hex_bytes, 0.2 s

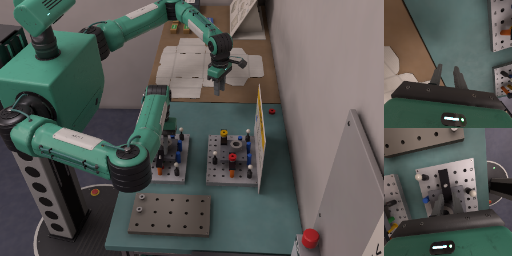R -137 953 968, -2 97 -24, -100 0 7, 21. L 84 911 1263, 0 100 0, -56 0 -83, 29. Camera 1886, -2 66 75, 100 3 0

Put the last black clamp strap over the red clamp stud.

8078028047FB7FF80DABC800800800800800800BC0
